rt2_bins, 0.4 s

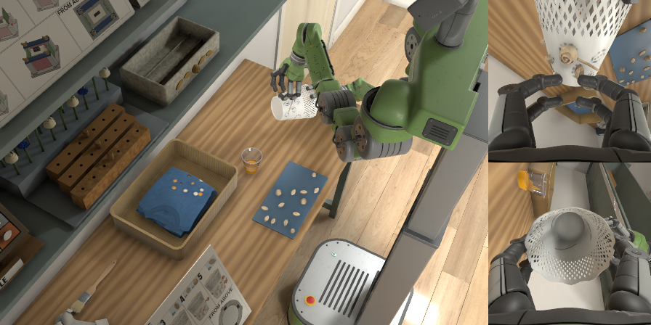R 437 -247 161, 57 81 14, -28 4 96, 112, tips 18 -64 147, 18 64 147, -18 64 147, -18 -62 147. L 504 -167 233, 19 27 -94, -84 55 -1, 19, tips 19 18 131, 18 -18 131, -18 -18 130, -18 18 130. Base. Camera -22 1138 1606, 28 -55 -78, -87 -49 3

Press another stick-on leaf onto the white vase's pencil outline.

0 128 128 128 128 128 128 59 128 128 128 128 129 128 128 128 128 128 128 128 120 131 126 128 128 128 214 128 128 128 128 128 128 128 128 128 128 128 128 128 128 128
